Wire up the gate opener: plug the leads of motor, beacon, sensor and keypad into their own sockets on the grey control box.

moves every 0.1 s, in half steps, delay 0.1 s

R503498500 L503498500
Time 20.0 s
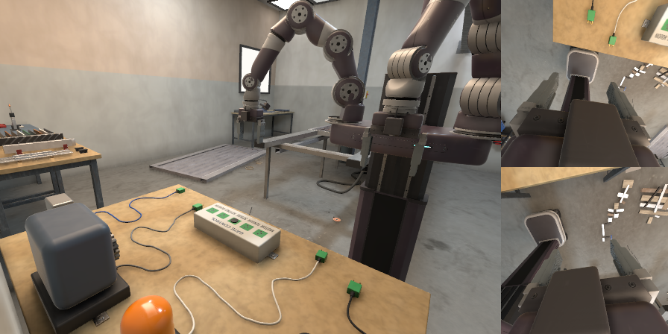C517 R502550498501600500421501561094e543436487 L584541387500600500421500562094e625429402

B501498500
B504492500
B509483500
B514475500
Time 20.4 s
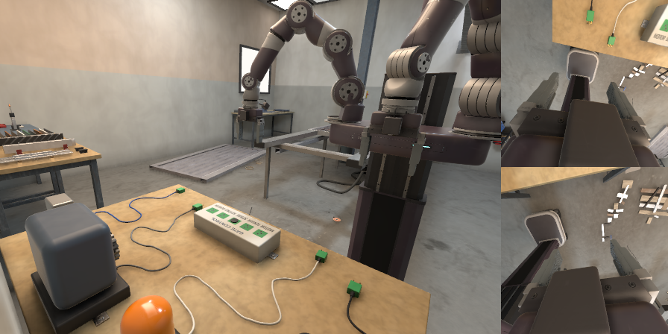C517 R501549498501600500421500561094e541436488 L583541387499600500421500562094e623429403

B518467500
B521460500
B524454500
B527450500
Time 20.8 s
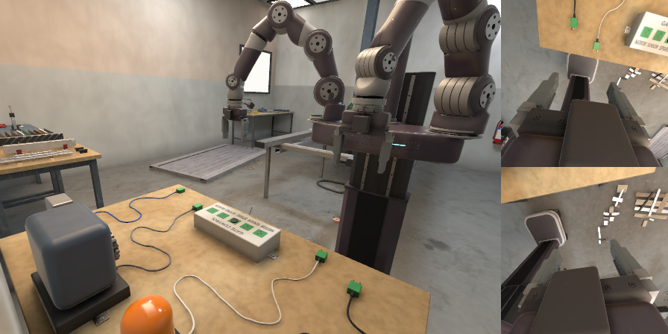C517 R482549501501600500421500561094e526436490 L565541390500600500421500562094e608429405

B529446500
B531443500
B532440500
B533440500
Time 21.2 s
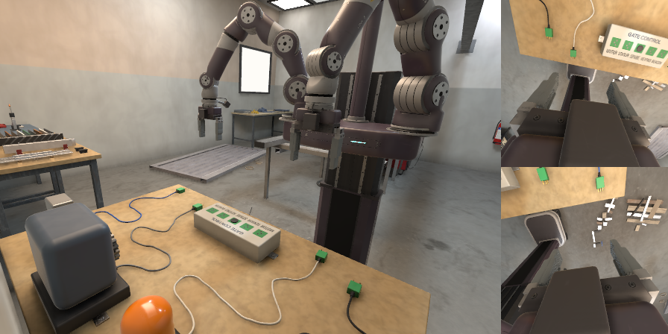C517 R455550506501600500421501561094e499436495 L537541395500600500421500562094e581429410

B532440500
B531442500
B530445500
B528449500
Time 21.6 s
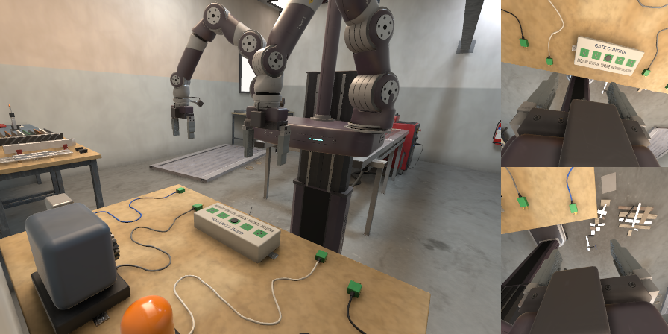C517 R425550511501600500421501561094e470436500 L507541400500600500421500562094e552429415

B524454500
B521460500
B518466500
B514473500
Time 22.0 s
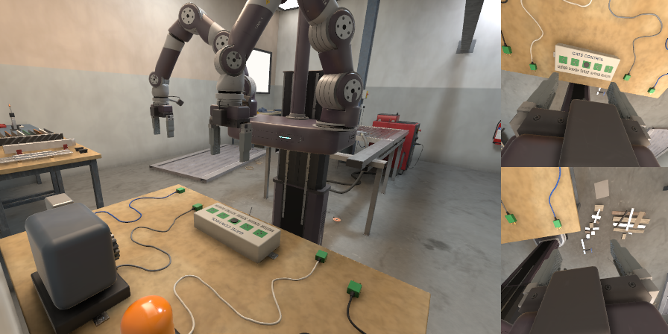C517 R404550514501600500421501561094e447436504 L486541403500600500421500562094e529429419

B510482500
B506490500
hold
hold
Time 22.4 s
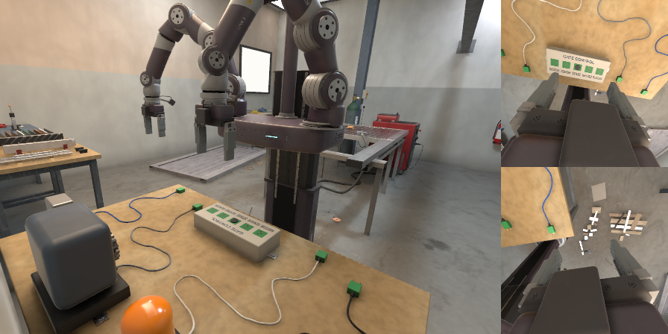C517 R396550516501600500421501561094e437436505 L478541405500600500421500562094e519429420

hold
hold
hold
hold
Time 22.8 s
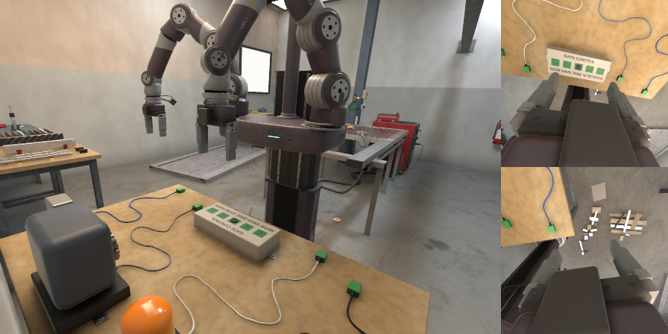C517 R397549515501600500421501561094e437436505 L479541405500600500421500562094e519429420

hold
hold
hold
hold
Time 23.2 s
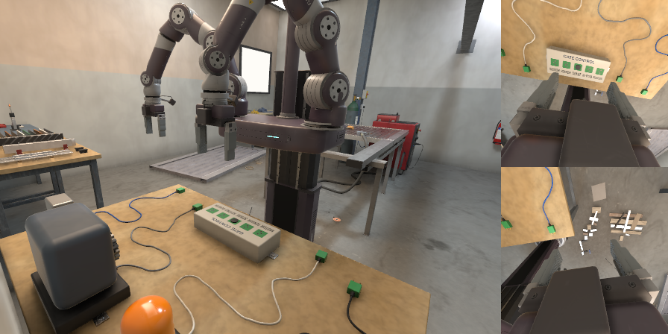C517 R396550515501600500421501561094e437436505 L478541405500600500421500562094e519429420

R510502490501500498500 L515504494
R522508479502500497494 L530510485501500498495
R538516461505500497500 L555518472505500497500
R555524444508500496495 L578526459507500495495
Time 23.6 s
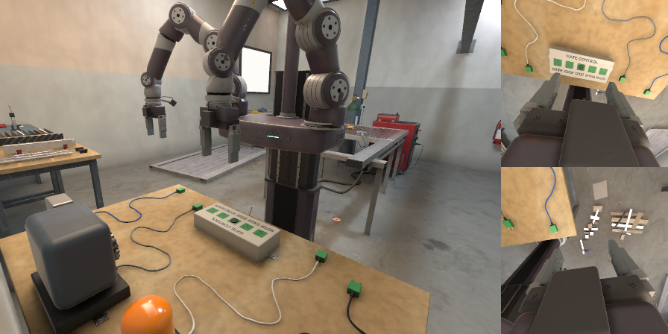C517 R399551512502600502421501561088e437436504 L483542403501600501421500562089e520429419

R567530431509500495500 L590534454508500493500
R571534426509502492494 L594536452508498493495
R569536425510502490500 L594536452508498493500
R568538426510500490494 L593536453509500492495
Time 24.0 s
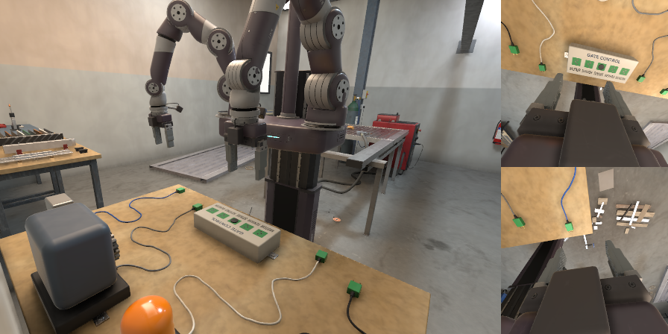C517 R413558497507599509421500561077e437437494 L502550392505600507421499561079e523431410

R571540426510500490500 L593538453509500492500
R571540426510502490492 L591540452509500492494
R571542426511502489500 L593542453507500491500
R570544428513500487491 L593544453509500489494
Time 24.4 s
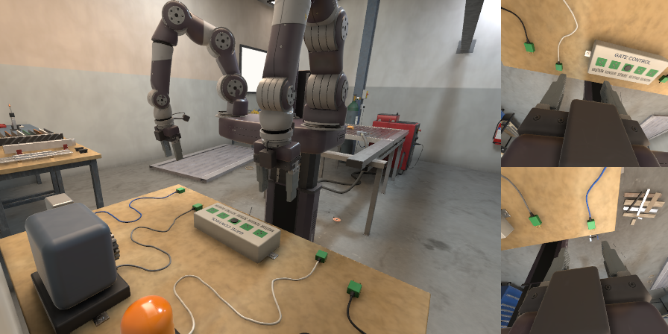C517 R428567481514597519421500562063e436442479 L521559382510598515421498561068e529437395

R570548430514500486500 L591544455510500490500
R569550432514502486494 L590546457510498490492
R566556435516502482500 L589550458511498489500
R563560440520502480500 L588552460513500487494
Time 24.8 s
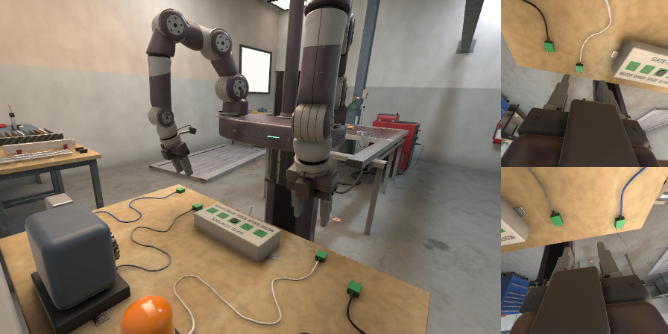C517 R443578466524592531422499562048e437454458 L541569372516596524420498560054e537447380

R553562452522502479500 L583556459514500486500
R539558467520502480500 L578562462516500482500
R521544483514502486500 L569568470519500482500
R508526496507502491500 L556570478520500480500
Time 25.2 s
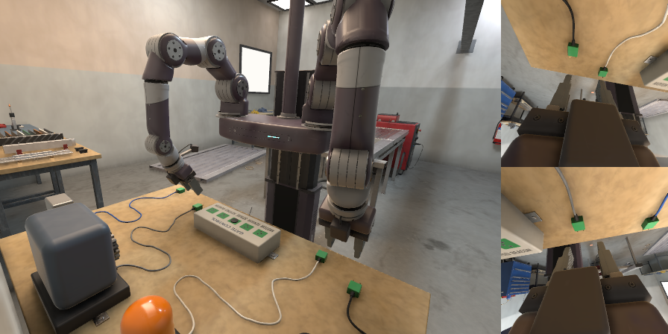C517 R453591457536581546422499562048e439473441 L558582363525590537419498559048e546463367

R502512501502502494500 L536554490515500484500
L514534498509500489500
L504516501505500494500
R500498503500500500500
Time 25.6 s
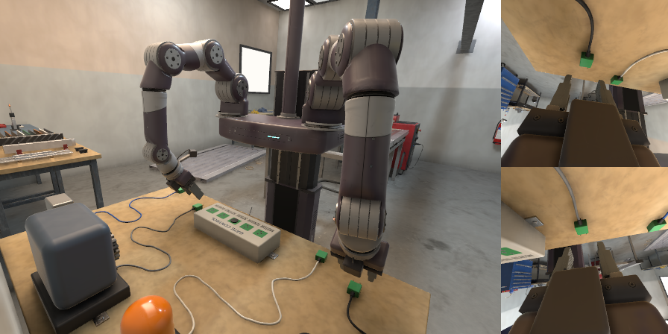C517 R453593457539579548422500563048e438479439 L565593361533582547419499558048e549481360

hold
hold
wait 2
R499500504 L499496504
R499498504
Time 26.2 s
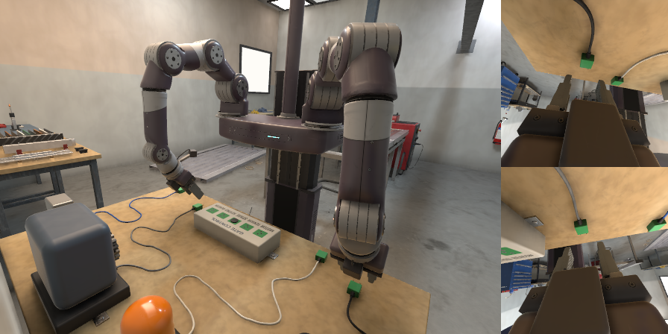C517 R453593457539579548422500563048e438479439 L565593361533582547419500558048e548482360

hold
hold
hold
R500506503
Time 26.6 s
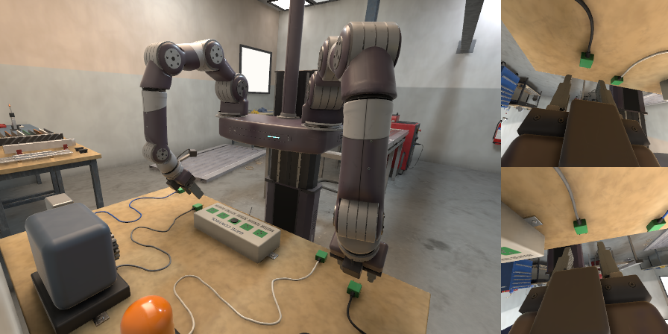C517 R453593457539579548422500563048e438479439 L565593361533582547419500559048e548482360

R503514502
R505528504
R503538502499498502500
R500536503
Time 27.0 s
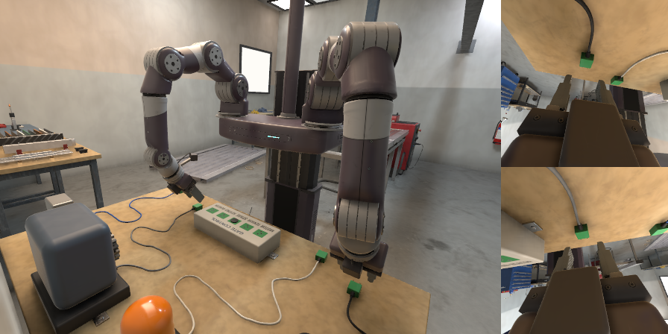C517 R454597457539579548422500563048e437482438 L565593361533582547419500558048e548482360

R500530503
R500524503498500499500
R500520500
R500514500
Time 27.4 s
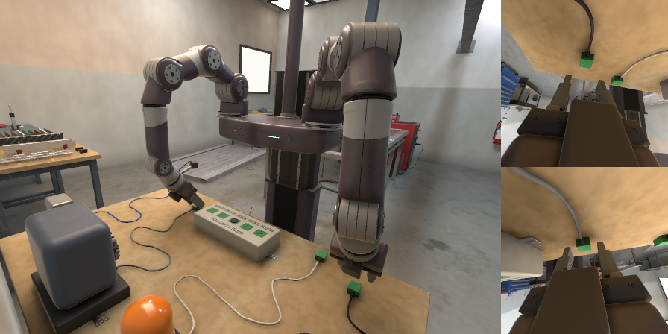C517 R454603457539579548422500562048e437489437 L565593361533582547419500558048e548482360

R500508503
hold
R500500503
R500500503500500500460
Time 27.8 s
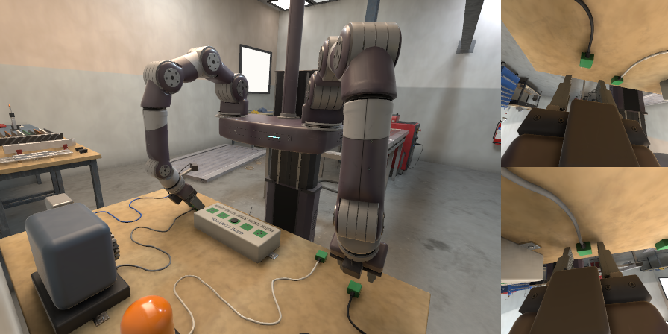C517 R454606457539579548422500562048e437491437 L565593361533582547419500558048e548482360

R500498503500500500460
R499498502500500500467
hold
R502498501
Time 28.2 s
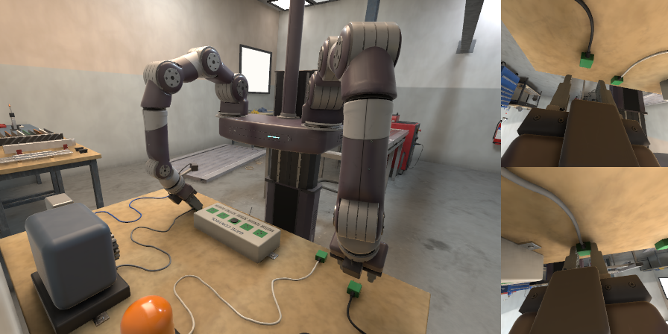C517 R454606457539579548422500562025e437491437 L565593361533582547419500558048e548482360

R502486501
R500474503
R500470503
R500472503
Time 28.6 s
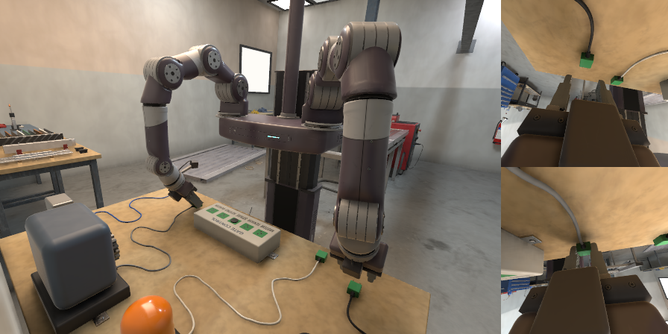C517 R454602457539579548422500562025e437488437 L565593361533582547419500558048e548482360

R500482503
hold
hold
hold
R499492502496496502500
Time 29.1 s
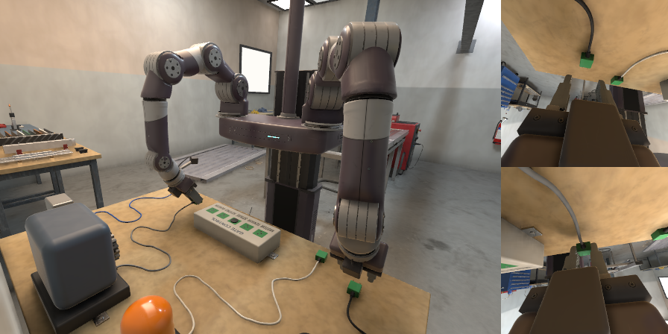C517 R454599457539579548422500562025e437485438 L565593361533582547419500558048e548482360

R497482500492492504500
R497468495486486504500
R495456491481478505500
R494446482478474505500
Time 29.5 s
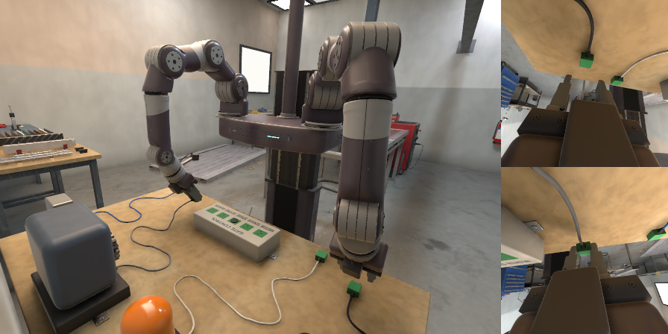C517 R454596457534582545418502558025e439479438 L565593361533582547419500558048e548482360

R495440473477474507500
R503440464475472509500
R509442456477472507500
R515444448477472507500
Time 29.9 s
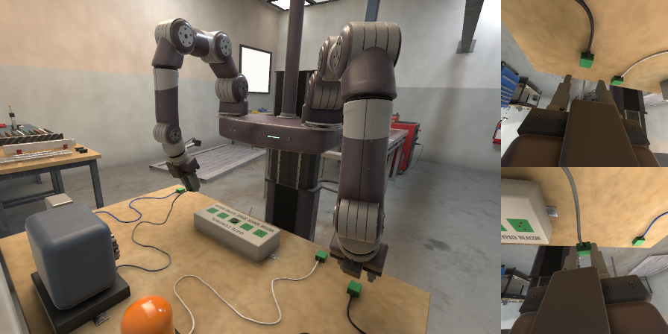C517 R453585452522590536409506541025e448462441 L565593361534582547419500558048e548482360

R522448443475474506500
R531454438475474506500
R538460433475472506500
R547466430474472507500
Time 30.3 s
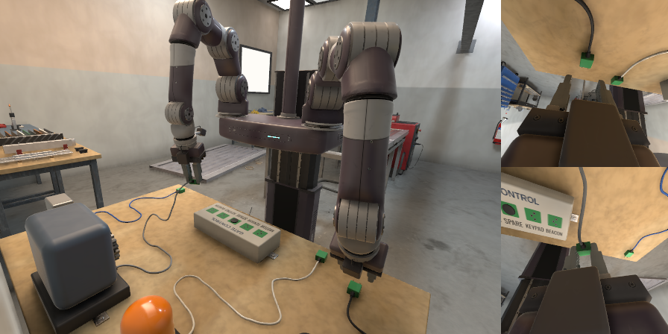C517 R457573439510597523402506520025e460449444 L565593361533582547419500558048e548482360

R554472428472474506500
R560480430473474505500
R563486433473476505500
R562494437469478504500
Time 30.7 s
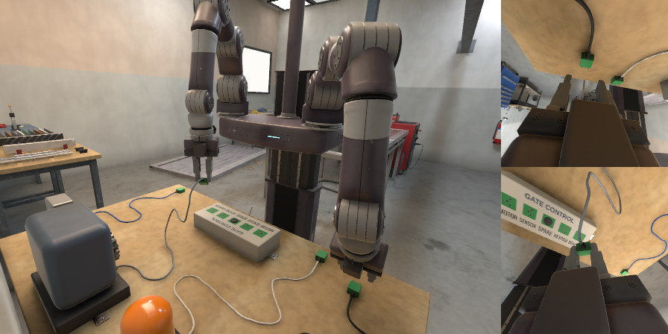C517 R469566422501600502400501496025e473443445 L565593361533582547419500559048e548482360

R563502443466480501500
R563508445466480501500
R565512450467480500500
R566516455467478497500
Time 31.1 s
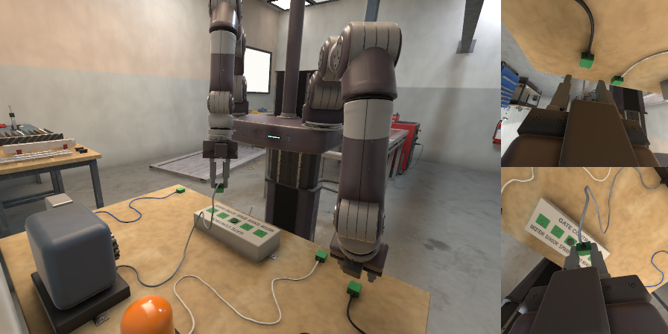C517 R481566410500598482402496482025e482444444 L565593361533582547419500559048e548482360

R565520462468476492500
R557522473473474489500
R548524482477474484500
R540526488479472481500
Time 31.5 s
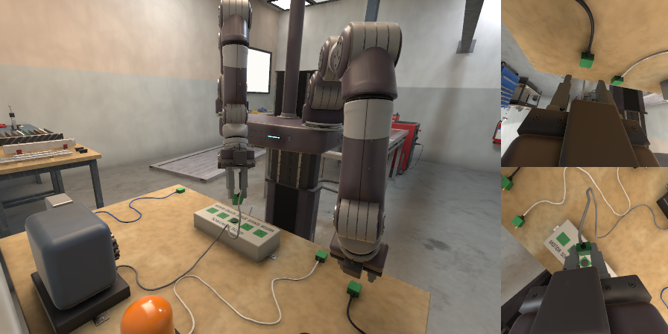C517 R496570400509591459407493464025e488451441 L565593361533582547419500559048e548482360

R536528493479472481500
R532528498481472482500
R526526500482472481500
R522526505480472480500
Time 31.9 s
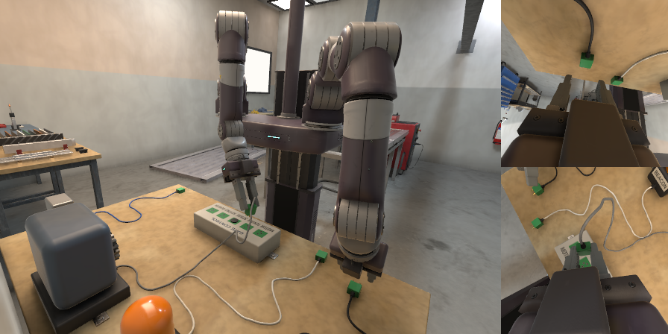C517 R504575397528582451415498448025e486460436 L565593361533582547419500559048e548482360

R516526505479472481500
R511524506482472484500
R508522506484476485500
R505516507489482489500
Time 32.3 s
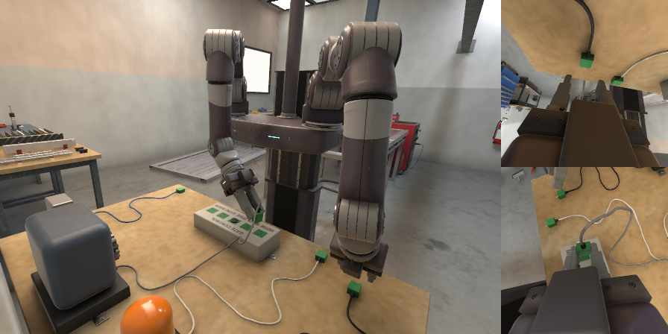C517 R509581397552568449430500429025e478472431 L565593361533582547419500558048e548482360

R501508506493488492500
hold
R499500504498500499500
hold
